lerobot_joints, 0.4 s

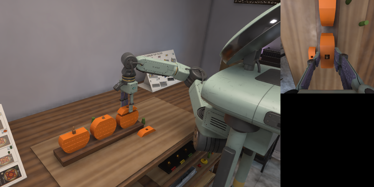R joints 52 109 -70 106 -66 102 -28, 659 45 150, 0 0 -100, 100 -3 0, 37. Torso joints 589. Base. Camera -35 686 654, 63 -66 -41, -71 -71 6
{"j1.pos": 51.5, "j2.pos": 108.8, "j3.pos": -70.4, "j4.pos": 106.5, "j5.pos": -65.8, "j6.pos": 102.4, "j7.pos": -27.5, "grip.pos": 31, "t1.pos": 589.5, "forward.pos": 0.0, "left.pos": 0.0, "turn_left.pos": 0.0}

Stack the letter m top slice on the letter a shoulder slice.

{"j1.pos": 51.7, "j2.pos": 108.1, "j3.pos": -71.2, "j4.pos": 107.5, "j5.pos": -66.6, "j6.pos": 101.5, "j7.pos": -27.2, "grip.pos": 24, "t1.pos": 589.7, "forward.pos": 0.0, "left.pos": 0.0, "turn_left.pos": 0.0}
